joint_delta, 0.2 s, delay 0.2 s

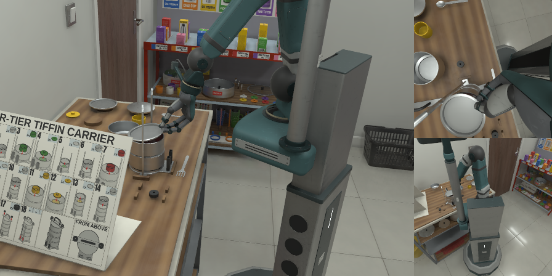R joints -46 1 143 20 165, 329 274 1042, 42 67 -61, -25 -56 -79, 0, tips 16 38 123, 21 52 124, 5 50 125. Torso joints 701. Base. Camera -460 1215 1620, 50 -74 -45, -81 -58 6

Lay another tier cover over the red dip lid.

R500516472549500500t499513496i499494497m500491495 B500500500
